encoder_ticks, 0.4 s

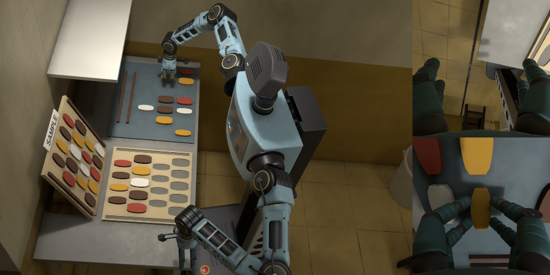R joints 55 98 -106 79 109 -42 -105, 234 -633 44, 0 0 -100, 22 98 0, 24, tips 19 -20 131, 19 19 131, -19 19 131, -19 -20 131. L joints 35 80 -55 136 -110 83 -35, 322 270 172, 0 0 -100, 0 -100 0, 112, tips 19 66 131, 19 -66 131, -19 -66 131, -19 66 131. Torso joints 799. Base. Camera 524 830 1628, -20 -55 -81, -97 20 11
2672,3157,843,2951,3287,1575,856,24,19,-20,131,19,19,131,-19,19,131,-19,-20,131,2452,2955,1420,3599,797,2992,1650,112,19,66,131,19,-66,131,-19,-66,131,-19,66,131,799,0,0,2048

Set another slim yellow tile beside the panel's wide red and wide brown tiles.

2650,3211,918,3181,3078,1552,1127,9,19,-15,129,19,11,128,-19,10,128,-19,-11,128,2452,2955,1420,3598,797,2992,1649,112,19,66,131,19,-66,131,-19,-66,131,-19,66,131,799,0,0,2048
